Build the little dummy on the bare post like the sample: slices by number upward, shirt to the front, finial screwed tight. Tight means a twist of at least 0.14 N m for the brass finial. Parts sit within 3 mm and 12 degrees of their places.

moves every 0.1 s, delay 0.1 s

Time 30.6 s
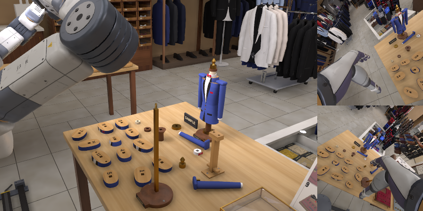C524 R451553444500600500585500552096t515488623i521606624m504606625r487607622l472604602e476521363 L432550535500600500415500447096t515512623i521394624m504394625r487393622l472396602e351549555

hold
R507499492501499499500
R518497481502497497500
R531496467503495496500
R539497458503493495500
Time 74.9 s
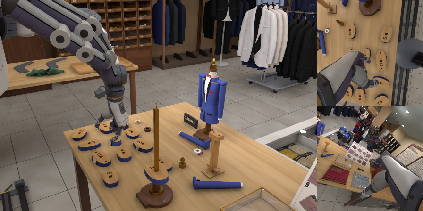C524 R473524309532594512588466533096t515488623i521606624m504606625r487607622l472604602e370530274 L447628477437576519432435534042t515492624i515414626m507456574r490460566l479461559e423538542

L473499518483518509500e477495514
L476498516482517506500e475496514
L479499514481515504500e476496513
L482498511480513501500e477496511
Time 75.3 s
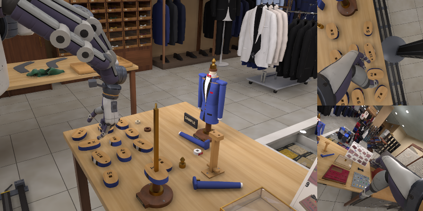C524 R473524309532594512588466533096t515488623i521606624m504606625r487607622l472604602e370530274 L436628483434573518451440563042t515492624i515414626m507456574r490460566l479461559e413536547

L485498510481511499500e477494511
L487497509481510496500e476496510
L490498508482509494500e477496509
L492499508483507493500e477498508
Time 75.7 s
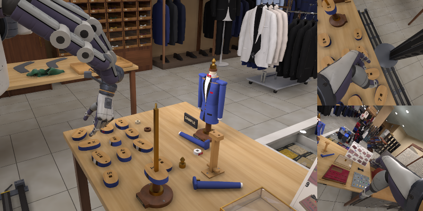C524 R473524309531594512588466533096t515488623i521606624m504606625r487607622l472604602e370530274 L431627487437578508460459582042t515492624i515414626m507456574r490460566l479461559e404534551

L494499507485505492500e481497506
L495499506487504492500
L497499506488503491500
L498499505490503491500
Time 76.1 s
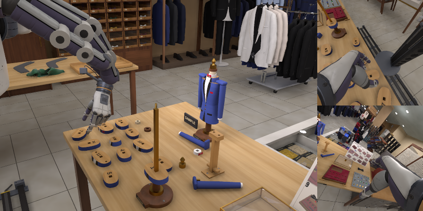C524 R473524309531594512588466533096t515488623i521606624m504606625r487607622l472604602e370530274 L429627488445584498463478590042t515492624i515414626m507456574r490460566l479461559e399533553

L499499505491502491500
L500499505493501492500e490498502
L501500505494500494500e492496502
L501500503496500495500
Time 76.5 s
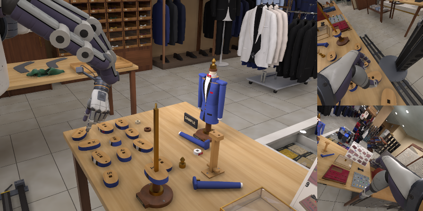C524 R473524309532594512588466533096t515488623i521606624m504606625r487607622l472604602e370530274 L429626490456589488464495593042t515492624i515414626m507456574r490460566l479461559e392532555

L500500502497500496500
L500500501
L500500501499500499500
hold
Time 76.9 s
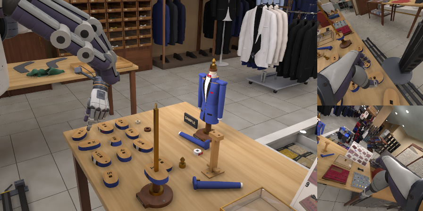C524 R473524309531594512588466533096t515488623i521606624m504606625r487607622l472604602e370530274 L429627491460590485464500593042t515492624i515414626m507456574r490460566l479461559e390532555

hold
L500502501
L499514503
L498526505
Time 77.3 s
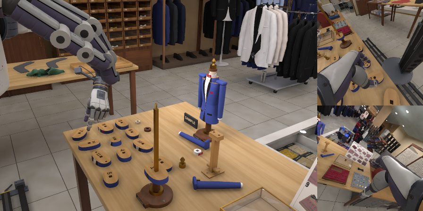C524 R473524308531594512588466533096t515488623i521606624m504606625r487607622l472604602e370530274 L430628491460590484464500593042t515492624i515414626m507456574r490460566l479461559e391533555

L499533502501501499500e514514496
L501529497
L502519495
hold
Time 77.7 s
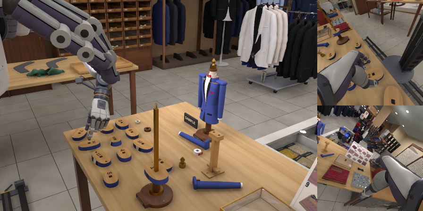C524 R474524309531594512588466533096t515488623i521606624m504606625r487607622l472604602e370530274 L429639491461591485465500593042t515492624i515414626m507456574r490460566l479461559e396538553

hold
hold
hold
L500513501499499500500
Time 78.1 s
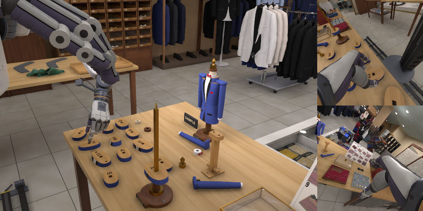C524 R473524309532594512588466533096t515488623i521606624m504606625r487607622l472604602e370530274 L430639491461591486464500593042t515492624i515414626m507456574r490460566l479461559e397538553

L500525501t500495500i500504500
L500530500500499501500
L501524500t500495500i500504500
L500513500t500496500i500504500
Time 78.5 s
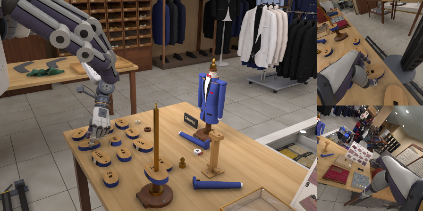C524 R473524309531594512588466533096t515488623i521606624m504606625r487607622l472604602e370530274 L430648491460590485463500593036t515488624i515418626m507456574r490460566l479461559e401543551

L500505500500500499500t500501500i500504500
Lt500501500i500501500
Lt501492499i501508499m500500499r500499499l500500499
Lt501484498i501515498m500500497r500500497l500500497
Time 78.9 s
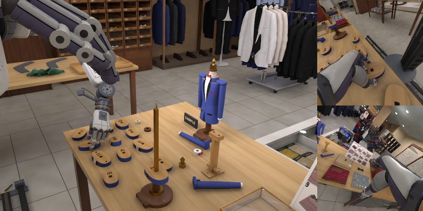C524 R473524308532594512588466533096t515488623i521606624m504606625r487607622l472604602e370530274 L430650491461591485463500593034t515488624i515420626m507456574r490460566l479461559e401543551

Lt501480497i501519497
L500500500m500500497r500500497l501500497
Lt501478497i502521496m500500497r500500497l501499498
Lm500500497l501499498
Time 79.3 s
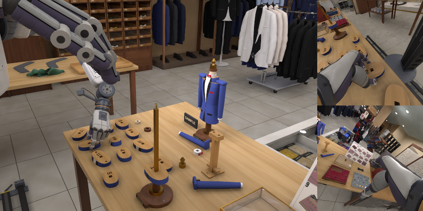C524 R473524309531594512588466533096t515488623i521606624m504606625r487607622l472604602e370530274 L430650491461591485463500593032t515486624i515421625m507456571r491460562l479461556e401543551

Lm500500497r500500497l500500498
Lm500500497l500500498
L501493499500499500500m500500497r499500497l500500498
L503480497500498500500
